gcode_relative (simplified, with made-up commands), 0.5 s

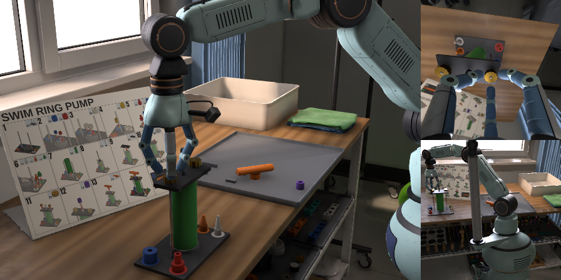R 468 346 210, -1 0 -100, 55 83 0, 32, tips 0 -24 146, 21 12 146, -21 12 146. Base. Camera 119 1156 565, 30 -90 -32, -95 -31 0

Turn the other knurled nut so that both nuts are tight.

G91 G1 X-0.3 Y0.3 Z-10.4 A0.1 B-0.4 C0.5 S32.3
